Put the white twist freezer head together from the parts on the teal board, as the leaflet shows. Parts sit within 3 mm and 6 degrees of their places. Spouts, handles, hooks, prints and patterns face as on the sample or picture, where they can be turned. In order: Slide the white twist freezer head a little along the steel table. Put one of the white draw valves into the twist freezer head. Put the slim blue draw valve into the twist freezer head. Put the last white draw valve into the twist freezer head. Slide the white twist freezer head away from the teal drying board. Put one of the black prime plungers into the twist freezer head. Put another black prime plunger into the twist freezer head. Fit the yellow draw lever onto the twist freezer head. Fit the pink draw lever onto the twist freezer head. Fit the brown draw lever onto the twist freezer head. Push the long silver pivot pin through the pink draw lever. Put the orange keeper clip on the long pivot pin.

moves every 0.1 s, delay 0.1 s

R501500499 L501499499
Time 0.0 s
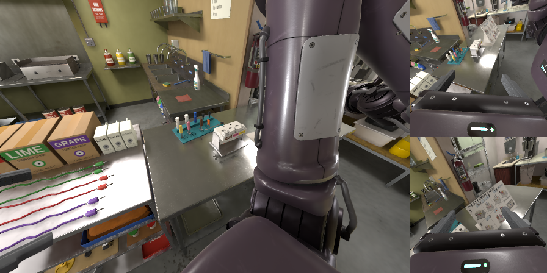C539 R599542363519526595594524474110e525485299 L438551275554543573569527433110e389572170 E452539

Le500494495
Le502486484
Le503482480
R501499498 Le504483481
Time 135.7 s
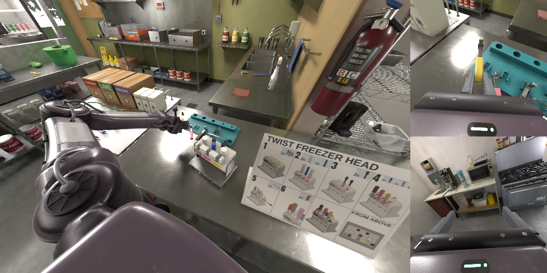C544 R637540134595526483477524406110e571483206 L463635421501560580600500498019e408555323 E540544

L500486516506507500500
L499489515505507499500
L499491513504506499500
L500493511504505500500
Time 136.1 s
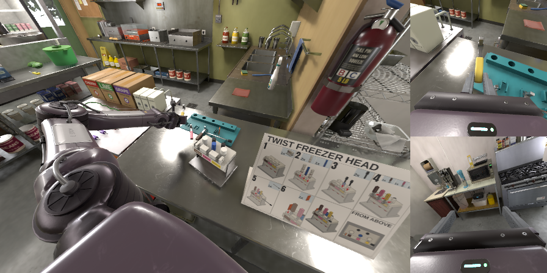C544 R637540134595526483477524406110e571483206 L463629429510553584599500488019e407555322 E540544

L500495507503504500500
L500497503
L500497501501501500500
hold
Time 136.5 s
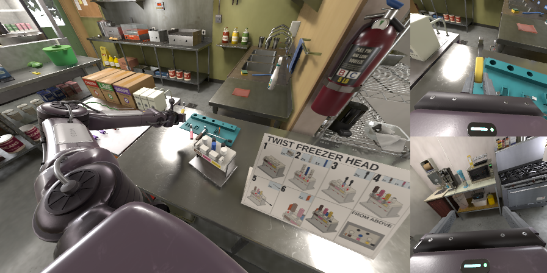C544 R637540134595526483477524406110e571483206 L463627433515550585598500482019e407555322 E540544

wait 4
L500498498
hold
hold
hold
R500499498 L500497498
R500494498e500494501 L500492498e501493501
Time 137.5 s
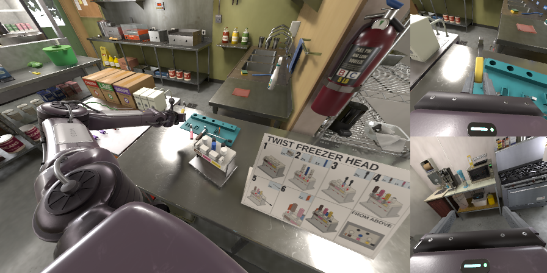C544 R637540134595526483477524406110e571483206 L463627433516550585598501481019e407555322 E540544

R500487498e501486501 L500485499e501486501
R500481498e501481501 L500479499e501480501
R500477498e500480503 L500477497e500479500
R500474498e499480505 L501471499e499479499
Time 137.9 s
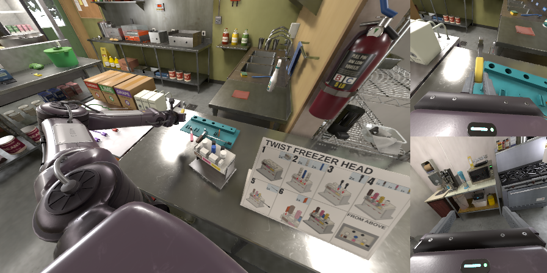C544 R637539134595526483477524406110e571484206 L463627433516550585598501481019e407556322 E540544

R500477498e500480503 L500475499e500480500
R500480498e500480501 L499478499e501479501
R500481498e501480501 L500479498e501479501
R501481498e501480501 L501477499e501479501
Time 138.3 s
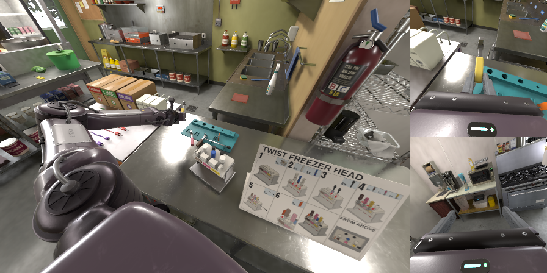C544 R637538134595526483477524406110e571483207 L463625433516550585598501481019e406555322 E540544

R501481498e501480501 L500479498e501479501
R500480498e500480501 L500478498e501479501
R500481498e500480501 L500478498e501480501
R500482497e500480500 L500479499e501480501
